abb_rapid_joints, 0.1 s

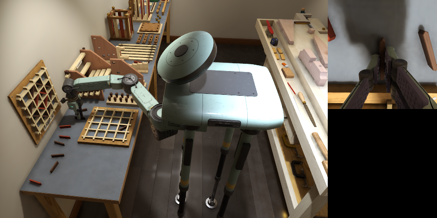R joints 57 98 -95 70 -81 88 12, 809 -236 30, 0 0 -100, 0 -100 0, 8. Torso joints 616. Base. Camera 129 834 1133, 9 -73 -68, -99 -11 -1
MoveAbsJ [56.9,98.2,-95.1,69.9,-80.6,88.0,12.4], vmax, fine, tool0;
g_MoveTo 7.5;
Set_torso [616.0];
Set_base [0.0,0.0,0.0];

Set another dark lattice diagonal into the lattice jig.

MoveAbsJ [56.9,98.5,-95.0,69.9,-80.4,88.3,12.3], vmax, fine, tool0;
g_MoveTo 0.4;
Set_base [0.1,0.0,0.0];
